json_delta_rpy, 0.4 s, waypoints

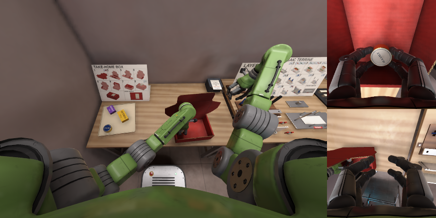R 522 -417 271, -1 17 -98, 8 -98 -17, 30, tips 18 -23 147, 18 23 147, -18 23 147, -18 -23 147. L 402 -122 40, 0 1 -100, -99 -10 0, 34, tips 19 24 146, 18 -26 146, -18 -25 146, -18 23 146. Base. Head 0 57. Camera 103 -1 782, 54 0 -84, 0 -100 0

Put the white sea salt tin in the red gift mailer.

{"right": {"position": {"x": 0.6, "y": -1.2, "z": -0.6}, "index": {"index_x": 0.0, "index_y": -0.2, "index_z": 0.2}, "middle": {"middle_x": 0.0, "middle_y": -0.3, "middle_z": 0.5}, "ring": {"ring_x": 0.0, "ring_y": -0.2, "ring_z": 0.5}}, "left": {"position": {"x": 0.1, "y": -1.1, "z": -9.8}, "rotation": {"roll": -0.3, "pitch": -0.3, "yaw": 0.0}, "grip": 0.15, "thumb": {"thumb_x": -1.0, "thumb_y": -10.0, "thumb_z": -3.0}, "index": {"index_x": 1.0, "index_y": 15.0, "index_z": -5.0}, "middle": {"middle_x": 1.0, "middle_y": 13.0, "middle_z": -4.0}, "ring": {"ring_x": 1.0, "ring_y": -13.0, "ring_z": -4.0}}, "base": {"forward": 0.1, "left": 0.1, "turn_left": 0.0}}
